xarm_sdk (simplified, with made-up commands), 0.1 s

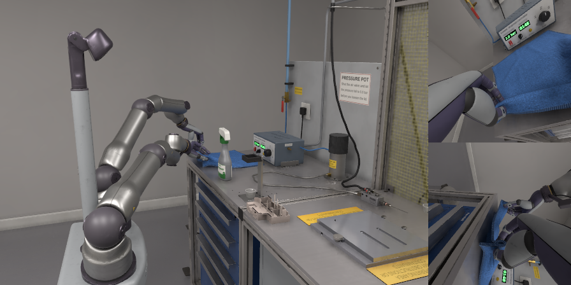R 479 510 950, 83 6 -55, 1 99 12, 3, tips 17 45 135, 24 65 137, 5 65 137, -13 62 134. L 474 710 949, 2 1 -100, -95 -30 -2, 3, tips 18 -45 134, 24 -64 137, 5 -65 136, -13 -62 134. Camera 70 -1231 1443, 25 94 -23, 97 -25 -1
right.set_servo_cartesian([479.2, 510.1, 950.2, 167.3, 55.8, 168.8])
right.set_gripper_position(27)
right.move_thumb(17.2, 45.1, 134.6)
right.move_index(23.7, 64.8, 137.2)
right.move_middle(5.5, 65.0, 136.9)
right.move_ring(-12.8, 62.0, 133.8)
left.set_servo_cartesian([474.5, 709.9, 948.5, -178.8, 0.0, -72.3])
left.set_gripper_position(27)
left.move_thumb(17.7, -44.7, 134.4)
left.move_index(23.6, -64.5, 136.8)
left.move_middle(5.5, -64.6, 136.4)
left.move_ring(-12.8, -62.3, 133.7)

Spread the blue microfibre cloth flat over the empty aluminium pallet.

right.set_servo_cartesian([460.0, 509.2, 993.1, 166.7, 55.1, 167.9])
right.set_gripper_position(0)
right.move_thumb(17.4, 49.7, 133.2)
right.move_index(23.7, 59.1, 135.1)
right.move_middle(5.5, 62.3, 136.1)
right.move_ring(-12.8, 61.7, 133.8)
left.set_servo_cartesian([456.5, 703.2, 987.6, -177.8, -0.2, -72.3])
left.set_gripper_position(0)
left.move_thumb(17.8, -49.6, 132.5)
left.move_index(23.6, -59.6, 135.7)
left.move_middle(5.5, -63.1, 136.0)
left.move_ring(-12.8, -62.0, 133.7)
